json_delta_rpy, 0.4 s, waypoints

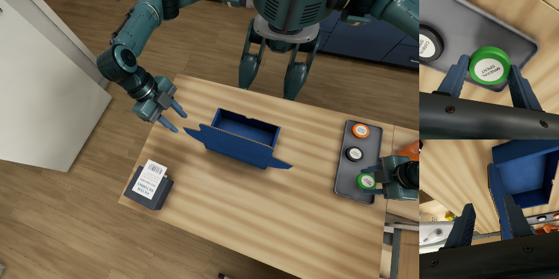R 629 -211 1084, 12 46 -88, -99 15 -6, 40. L 592 372 913, 3 -13 -99, 97 22 0, 53. Base. Camera 795 -3 1583, -27 -20 -94, -32 94 -11

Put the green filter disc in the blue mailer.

{"right": {"position": {"x": -0.1, "y": 0.3, "z": 0.1}}, "left": {"position": {"x": -5.2, "y": -57.1, "z": 63.1}, "rotation": {"roll": 0.1, "pitch": 0.0, "yaw": 0.0}, "grip": 0.44}, "base": {"forward": 0.0, "left": 0.1, "turn_left": 0.0}}
